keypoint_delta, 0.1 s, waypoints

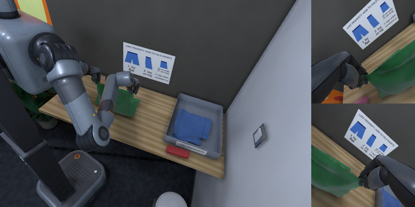R -60 684 806, 3 100 9, 31 -9 95, 0, tips 14 42 124, 24 52 124, 6 52 126, -13 47 121. L -294 700 893, 2 99 12, -31 12 -94, 0, tips 15 -37 124, 24 -52 125, 6 -52 125, -13 -48 121. Base. Camera 954, 9 69 72, 99 -14 0

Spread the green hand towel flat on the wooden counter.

R499539499502500502502500502t508540477i498479488m500485492r500500500 L499539499501501501501501501t508458477i498525487m500513493r500500500 B500500500
